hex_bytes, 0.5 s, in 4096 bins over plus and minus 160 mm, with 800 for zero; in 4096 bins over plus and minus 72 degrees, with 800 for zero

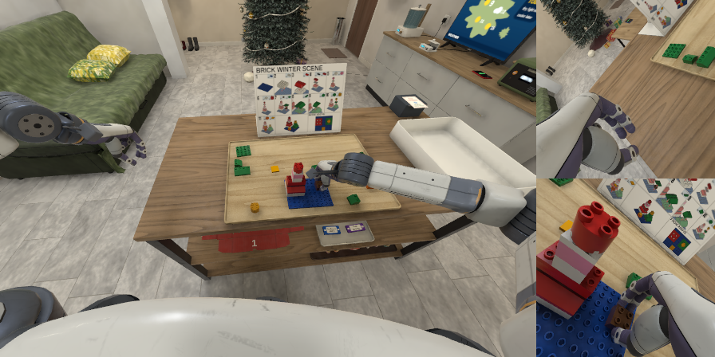R 194 528 398, 0 100 0, -8 0 100, 25, tips 15 27 124, 24 67 125, 7 67 125, -10 42 56, -22 42 51. L -391 374 380, 0 100 0, -26 0 -97, 16, tips 15 -31 124, 24 -62 126, 6 -62 125, -10 -40 66, -22 -39 60. Base. Head 5 51. Camera 1365, 0 78 63, 100 0 0

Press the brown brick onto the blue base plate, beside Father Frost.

7E082280E800800800E51800800800800800800800800800800800800800800800800800800800800800D5E800800800800800800800800800800800800800800800800800800800800
